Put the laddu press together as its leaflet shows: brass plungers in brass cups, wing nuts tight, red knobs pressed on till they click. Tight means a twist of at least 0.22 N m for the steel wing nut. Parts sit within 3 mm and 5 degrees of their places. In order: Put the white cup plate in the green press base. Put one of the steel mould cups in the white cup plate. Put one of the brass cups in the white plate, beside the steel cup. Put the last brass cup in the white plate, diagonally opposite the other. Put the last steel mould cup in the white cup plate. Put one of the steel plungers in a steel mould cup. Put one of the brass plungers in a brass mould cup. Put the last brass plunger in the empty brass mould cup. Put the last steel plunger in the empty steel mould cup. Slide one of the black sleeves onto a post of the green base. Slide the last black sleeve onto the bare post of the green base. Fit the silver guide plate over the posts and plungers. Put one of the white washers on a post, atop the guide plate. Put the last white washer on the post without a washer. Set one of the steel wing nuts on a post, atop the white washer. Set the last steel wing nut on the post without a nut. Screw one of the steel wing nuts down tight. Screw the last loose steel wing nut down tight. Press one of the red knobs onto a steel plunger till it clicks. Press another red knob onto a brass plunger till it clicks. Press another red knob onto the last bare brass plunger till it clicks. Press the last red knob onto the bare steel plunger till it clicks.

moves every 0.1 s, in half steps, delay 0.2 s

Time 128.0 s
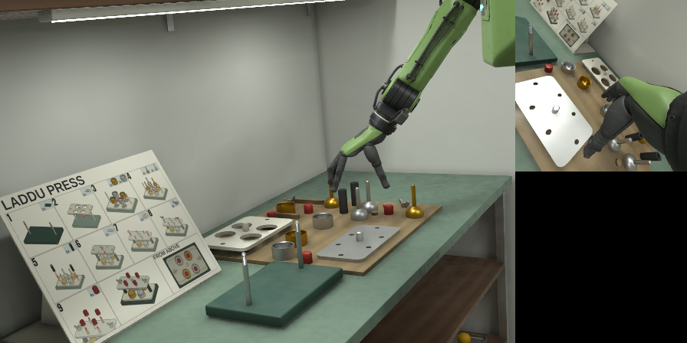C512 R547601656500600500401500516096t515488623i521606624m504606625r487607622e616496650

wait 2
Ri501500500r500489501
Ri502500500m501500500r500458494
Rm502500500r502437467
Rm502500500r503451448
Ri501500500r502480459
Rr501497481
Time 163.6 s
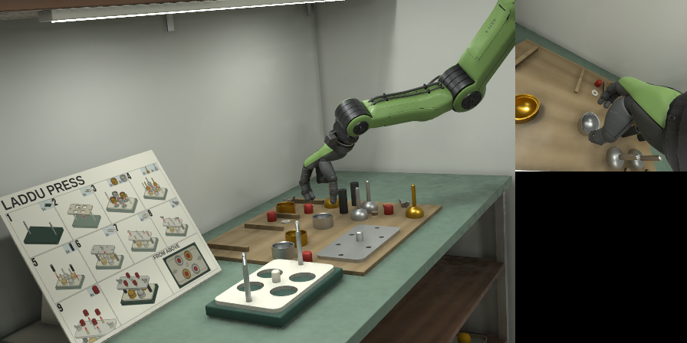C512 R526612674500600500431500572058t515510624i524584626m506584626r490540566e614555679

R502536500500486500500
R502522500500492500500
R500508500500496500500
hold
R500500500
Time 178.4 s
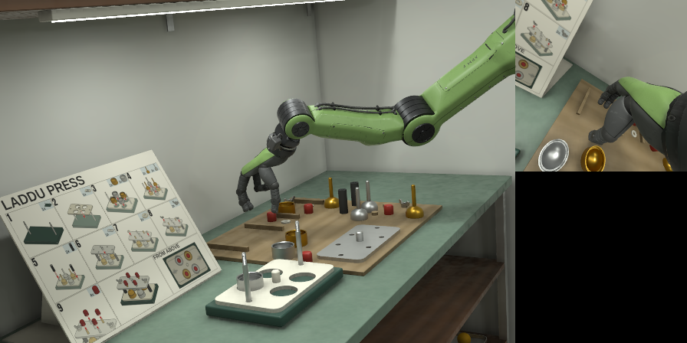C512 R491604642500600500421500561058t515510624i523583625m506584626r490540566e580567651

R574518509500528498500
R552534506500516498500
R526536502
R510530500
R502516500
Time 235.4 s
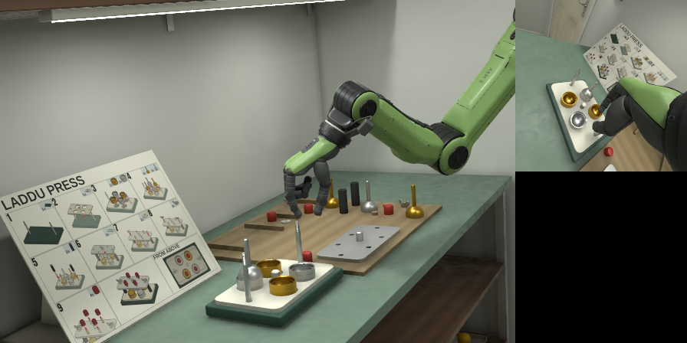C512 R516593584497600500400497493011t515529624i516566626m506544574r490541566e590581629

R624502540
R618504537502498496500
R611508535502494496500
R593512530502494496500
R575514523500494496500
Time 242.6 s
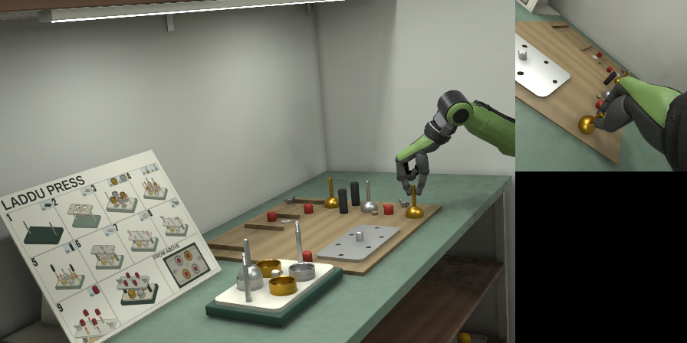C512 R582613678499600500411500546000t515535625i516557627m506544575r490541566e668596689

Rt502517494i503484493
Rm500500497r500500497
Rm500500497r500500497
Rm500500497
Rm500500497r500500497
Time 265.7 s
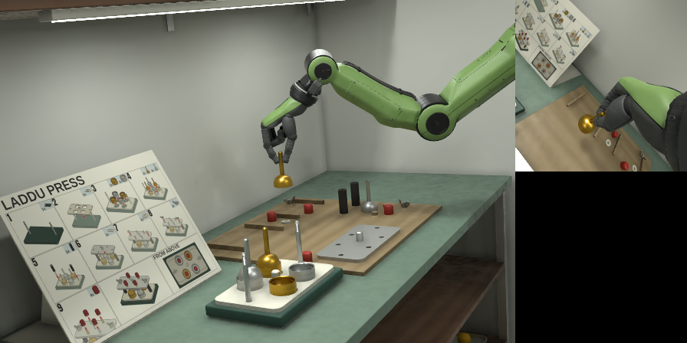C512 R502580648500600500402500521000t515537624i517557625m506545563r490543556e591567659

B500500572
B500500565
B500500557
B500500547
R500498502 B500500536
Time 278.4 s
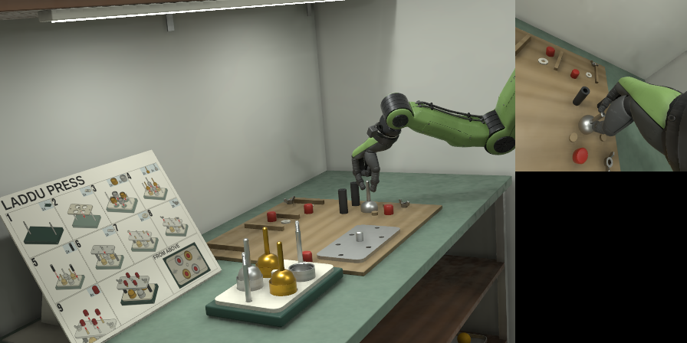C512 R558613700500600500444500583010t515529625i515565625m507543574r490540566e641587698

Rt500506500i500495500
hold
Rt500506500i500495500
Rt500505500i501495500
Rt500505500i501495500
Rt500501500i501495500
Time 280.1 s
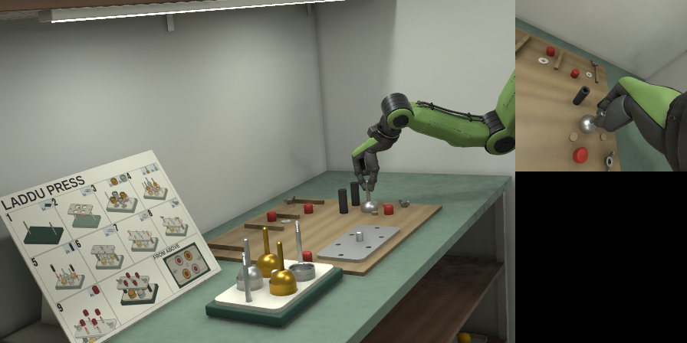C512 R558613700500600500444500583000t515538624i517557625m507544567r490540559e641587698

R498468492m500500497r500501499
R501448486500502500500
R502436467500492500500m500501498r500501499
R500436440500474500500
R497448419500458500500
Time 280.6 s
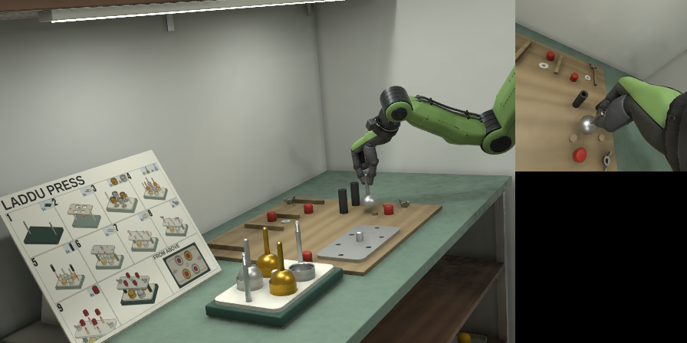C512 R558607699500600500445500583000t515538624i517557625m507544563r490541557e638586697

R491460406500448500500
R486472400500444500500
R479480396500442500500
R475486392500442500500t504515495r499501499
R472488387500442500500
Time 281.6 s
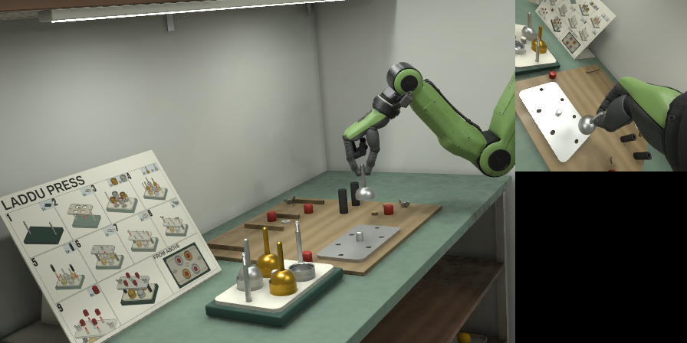C512 R548592650500600501400500509000t515538624i517557625m507545562r489543555e625592661

R448498375498454501500
R445498377498458501500t505515494
R440498377498464501500
R437500379498468501500
R435504383500474500500
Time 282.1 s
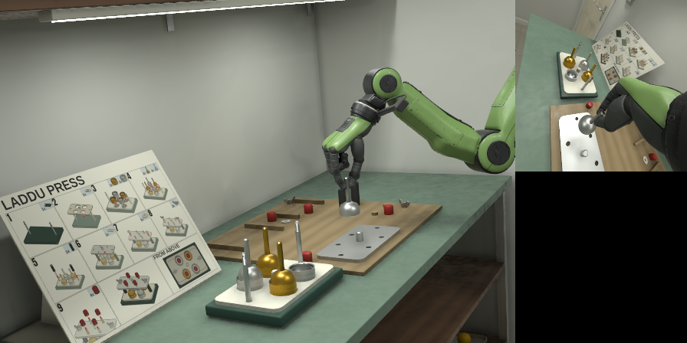C512 R534591617500600501406500465000t515538624i517557625m507545562r489543555e615584637

R434504390500480500500
R433506400498488501500
R439508415498494501500
R449510437
R463512459
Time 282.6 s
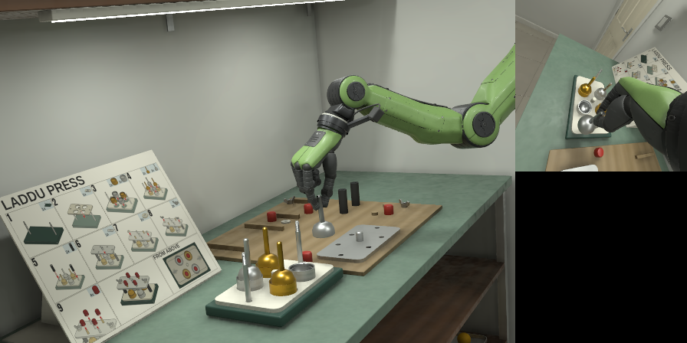C512 R517592588501600501417501445000t516538624i517557625m507545562r489543555e602565623

R475516477
R485520490498504501500
R494522497
R498518501
hold
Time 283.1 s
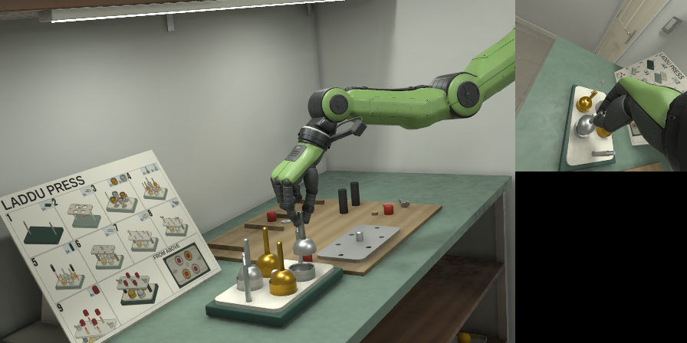C512 R508596577501600501417501445000t516538624i517557625m507545562r489543555e594551620

hold
hold
hold
hold
R498500501498500501500
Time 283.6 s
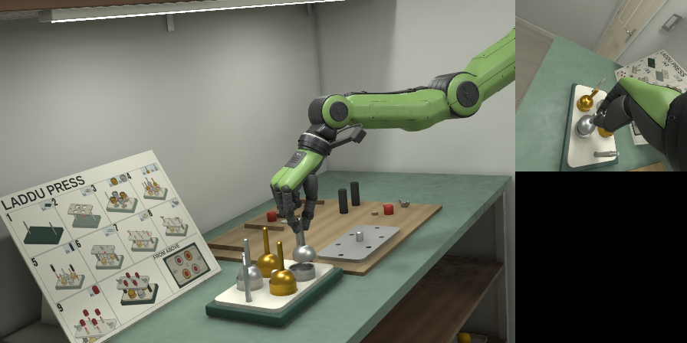C512 R508598577500600500416501445000t516538624i517557625m507545562r489543555e594551621

R499504503499500503500
R498508504499502503500
R498508504499502503500
R496508505498502504500
R498508504498502504500
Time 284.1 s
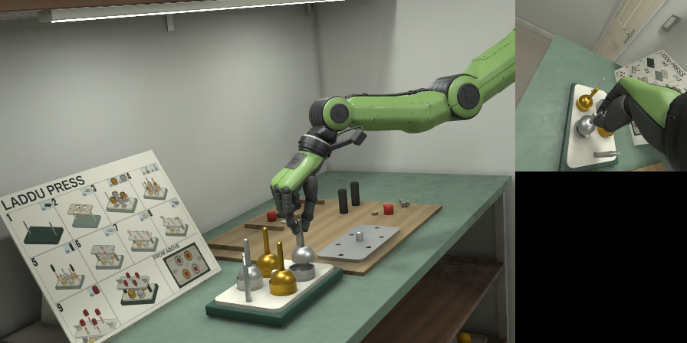C512 R508599577499600500416499446000t516538624i517557625m507545562r489543555e594552621

R498508504
R499510503500502500500
R501510502
R500510500
R500508500
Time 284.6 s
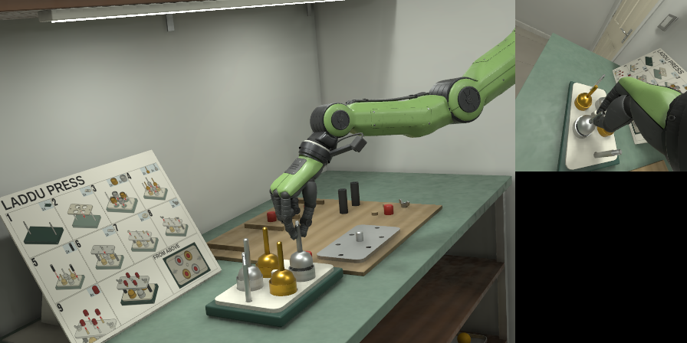C512 R507602578497600499415497447000t516538624i517557625m507545562r489543555e595554622

R500508500
R500508500
hold
hold
R500502500t502512496i501488496
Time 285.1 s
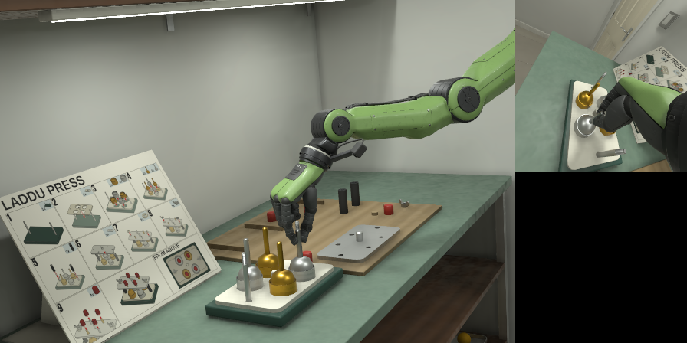C512 R507604578497600499415497447000t517537624i517557625m507545562r489543555e595553622

R500500500t501505499i500495499
R500498500t500499500i500501500
R500494500t500498500i500502500
R500486500t500497500i500503500
R500476500t500496500i500503500
R502466503t500495500i500504500m500500502r500498504
R503456510t499496500i499503500m500499507r500499505
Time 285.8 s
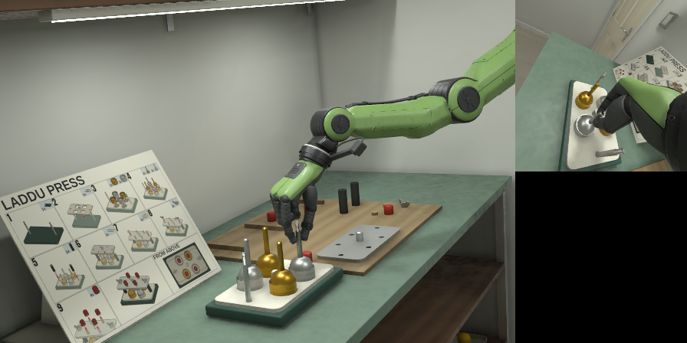C512 R507603578497600499415497447002t516535624i517559626m507545562r489543555e595554622

R509462527500502500500m500499506r501499505
R514474552500506500500i499501500r501499506
R522486582501512497500m500500502
R530494603501518497500m500500502r500499504
R534500610501522497500
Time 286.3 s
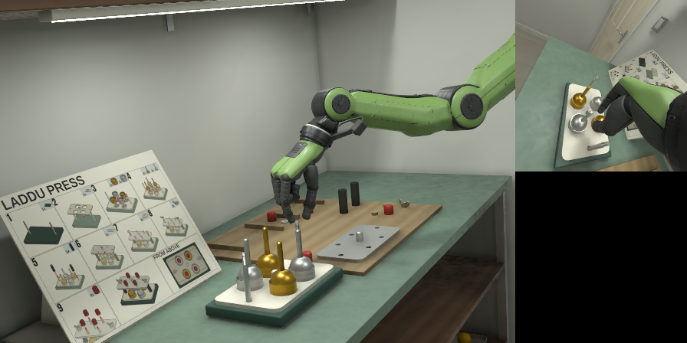C512 R508594584497600498414497449009t515530624i516564626m507544569r490541562e597559623

R531504605502522496500m499500502
R523510588502520496500m499500502
R517516569501518497500m500500502
R511518542501512497500m500500502
R506518522501506497500m500500502
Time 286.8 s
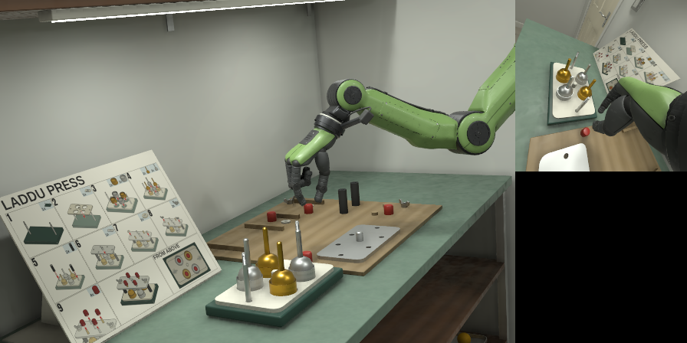C512 R516594610499600500406499465009t515530624i516564626m506544571r490540566e604574634

Rm500500502
R499504503
hold
hold
hold
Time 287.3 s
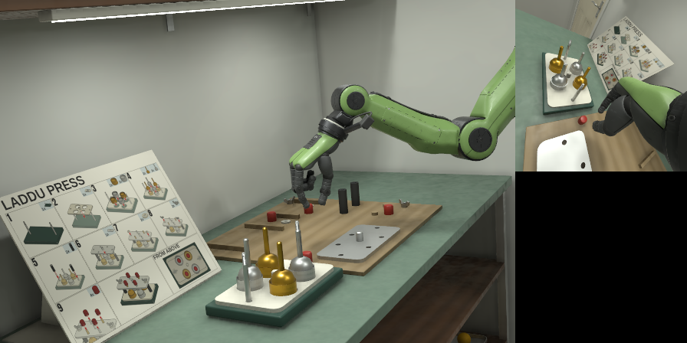C512 R518597616500600500404500471009t515530624i516564626m506543574r490540566e606577638

Ri499501500
Rt500495501i500506501m500500504
Rt499483502i500520502m499504521
Rt500469501i502530501m497527543
Rt500466498i505531498m497553543
Rt501475496i506521496m500548526
Rt500488497i506510497m503532505
Rm503517500
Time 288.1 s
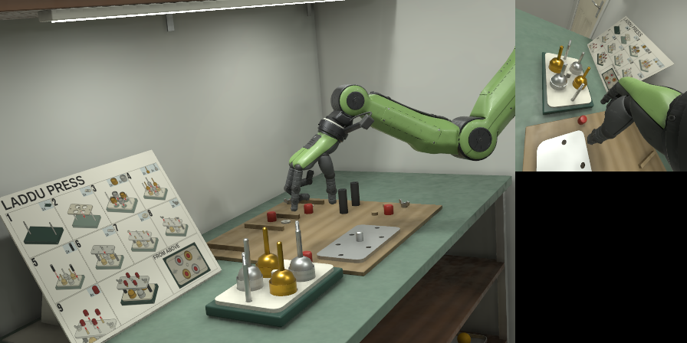C512 R518597616500600500404500471067t515500626i517596627m503570619r490540566e606577638

hold
hold
R500490500t500512502i501495500m500490500
R502482503t500517502i501491500m500488500
R506476522500506500500t500515501m500489500
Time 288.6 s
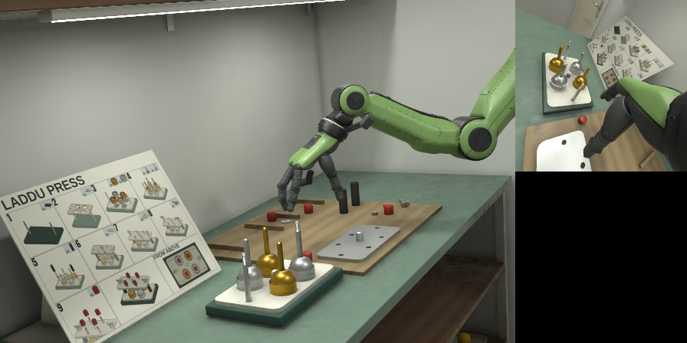C512 R518597616500600500404500471096t515488623i523602626m506606626r490540566e606577638

R514476548500514500500t500510500i500496498m500489500
R522480578500524500500t500509500i500493499m500488500
R529488601500532500500t500512500i500490500m500488500
R533494617500540500500t500510500i500489500m500488500
R534496626500544500500t500509500i500489500m500488500
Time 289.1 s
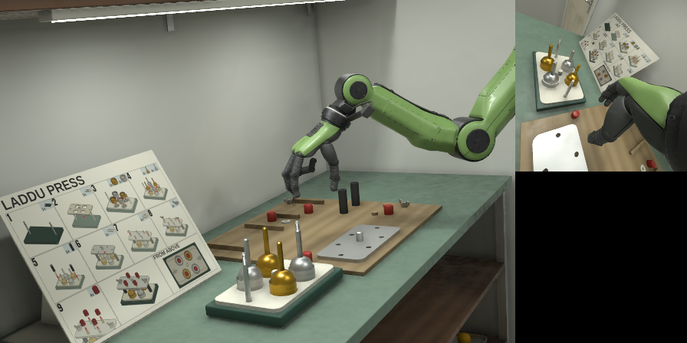C512 R520592625500600500402500480064t515508625i524590626m506587626r490540566e607579643

R536498630500548500500t500507500i500489500m500494500
R537500631501552497500t500503500i500494500m500496500
R535502632501554497500t500501499i500498499m500497499
R535502632502556499500t501506498i500497499m500495498r500500499
R536506630502558499500t500501500i500499500m500499500r500500501
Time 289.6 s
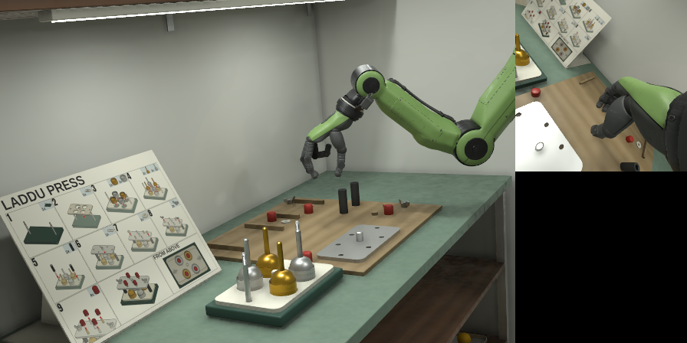C512 R529591657500600499402500521036t515522625i524572626m506573626r490540566e613584664

R535508623502556499500r500500501
R531512614502554499500m500502501
R528518600500548500500
R523528575500536500500
R515538549502522499500
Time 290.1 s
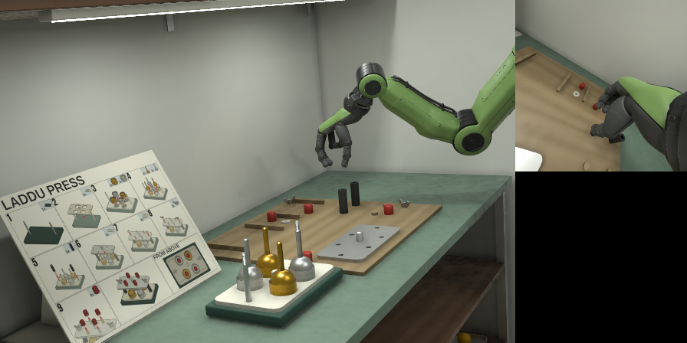C512 R538593689500600499425500566033t515523625i524571625m506570625r490540567e620582687

R508534526
R505526509
R503514501
hold
hold
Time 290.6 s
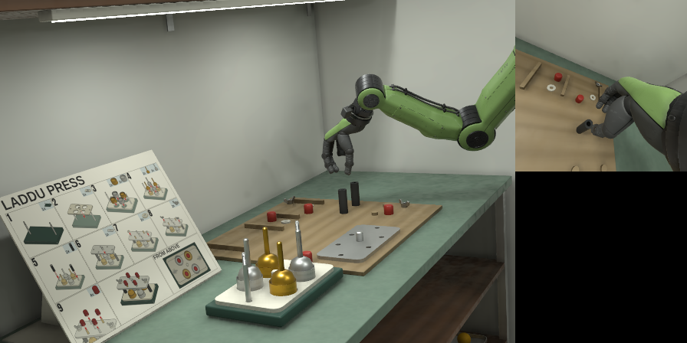C512 R541601701500600500438500578033t515523625i524571625m506571625r490540567e625582693

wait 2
R499506498500498500500
R499516498
R500532500500496500500
R498544501500492500500
R499550498500490500500
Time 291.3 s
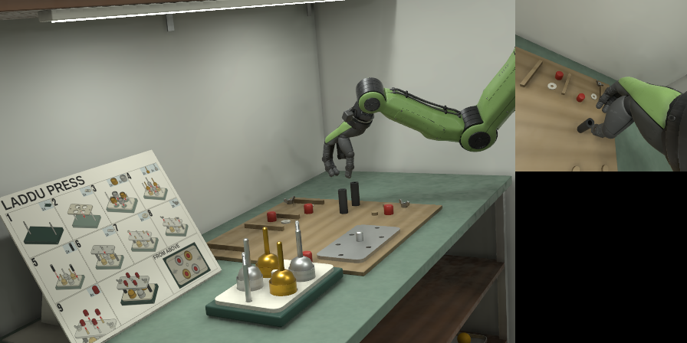C512 R541603701500600500437500578033t515523625i524571625m506571625r490540567e626582693

R499548498500492500500
R500536500501494502500
R500524500
hold
R500502500500500500500
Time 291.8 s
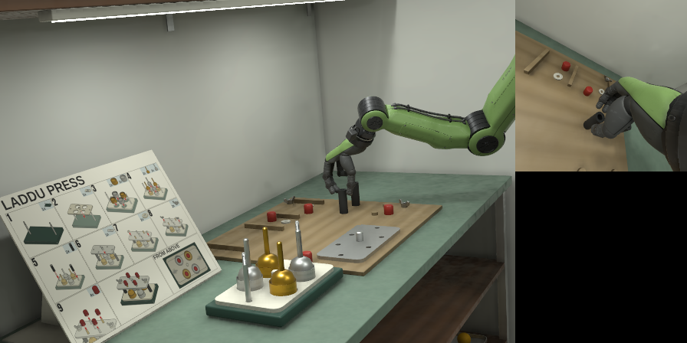C512 R541615701500600500432500573033t515523625i524571625m506571625r490540567e630585692

hold
hold
Rt500506500i500495500m500495500
hold
Rt500506500i500495500m500495500
Rt500505500i500495500m500495500
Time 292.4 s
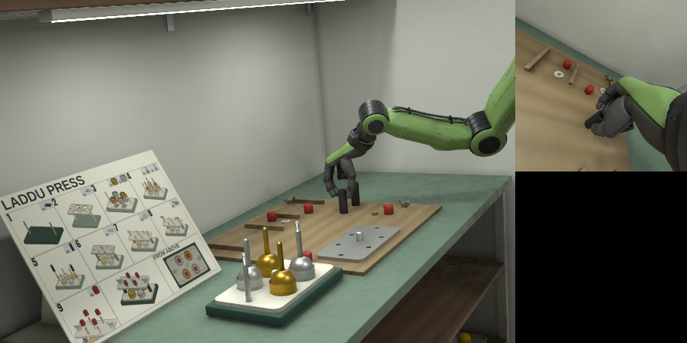C512 R541616701500600500432500573027t515526625i524569625m506568626r490540567e630586692

Rt500505500i500495500m500495500
Rt500505500i500495500m500494500
Rt500500499i500495500m500499500
Rt500500499i500494500
Rt500507498i500498499m500496498r500500499
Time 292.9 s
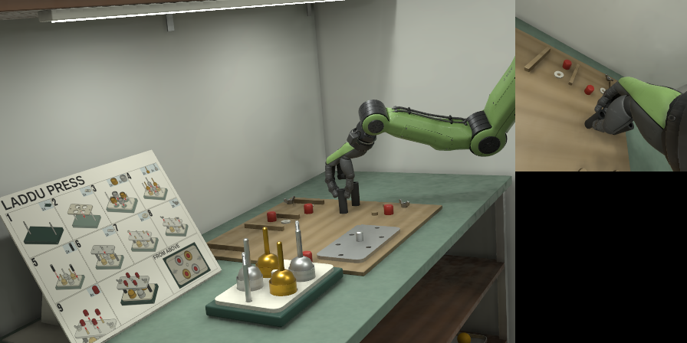C512 R541616701500600500432500573015t515531625i524561626m506562626r490540567e630585692

Rt501515496i499497498m500493497r500500497
Rt501514497m500494498
Rt501514496i499495498m499493497r500500497
R499494498t501514496r500500497
R498484497500502500500i499494498m500492497r500500497
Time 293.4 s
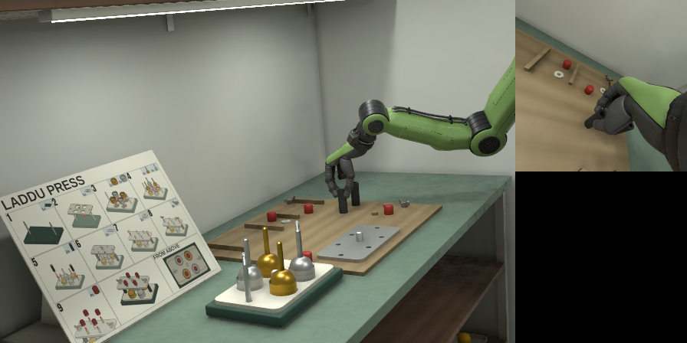C512 R541616701500600500432500573013t515532624i524560625m507562626r490540564e630585692

R496464498500506500500r500500497
R497440499500508500500t502514496i498493498m500492497r500500497
R495416503500512500500
R489392509500514500500t502515496r500501498
R474388522500512500500r500501498
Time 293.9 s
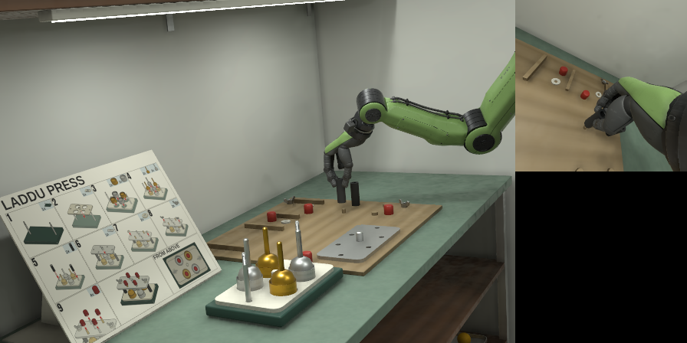C512 R541607701500600500435500576012t515533624i524560625m506561626r490540559e628584692

R451396540500508500500t501515495
R429420557500502500500t501516495r500501499
R410448573500494500500i498492497m500491496
R403470579500488500500t502517494i498491497m500490496r500501499
R408486576500484500500r500501499
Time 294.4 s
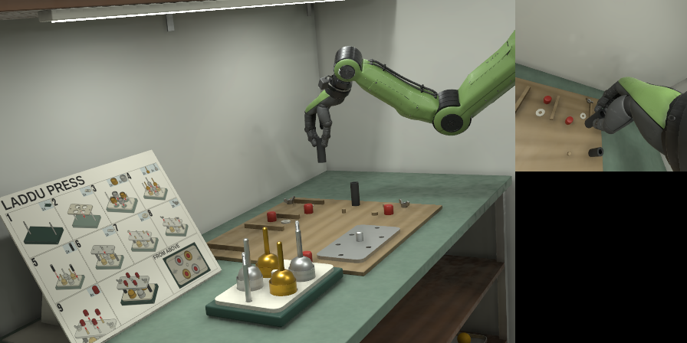C512 R528582710500600500440500580012t515533625i524561625m506561626r490542557e611571693

R423494566501484502500
R440498551502484503500
R460500535502486503500
R477502520
R487502510501494502500
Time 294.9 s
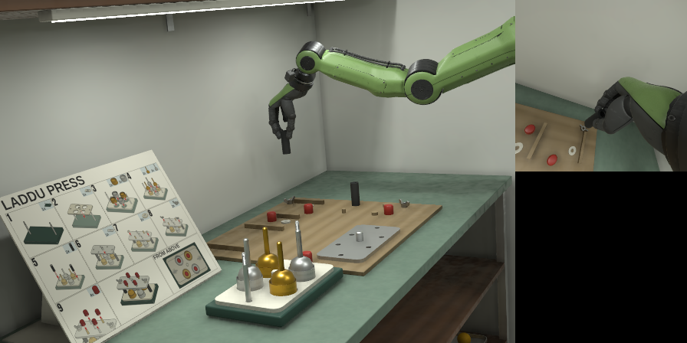C512 R508579727501600499430501572012t516533624i524560625m506561625r490543556e595550692

hold
hold
hold
B500500502
B500500508
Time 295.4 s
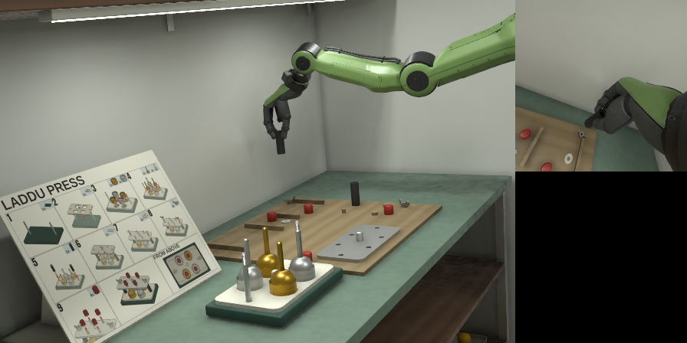C512 R506579729500600500428500569012t516533624i524560625m506561625r490543556e593545692

B500500519
B500500531
R498498496 B500500543
R499498494 B500500552
R500500496 B500500560
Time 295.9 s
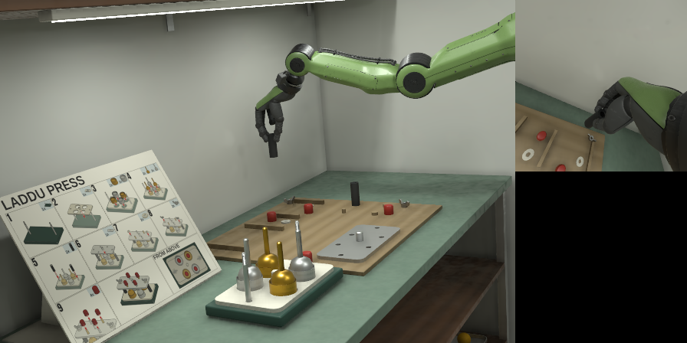C512 R499579718500600500424500564012t515533624i524560625m506561625r490543556e589545687

R501500497 B500500566
B500500573
B500500578
R499500496 B500500581
B500500582
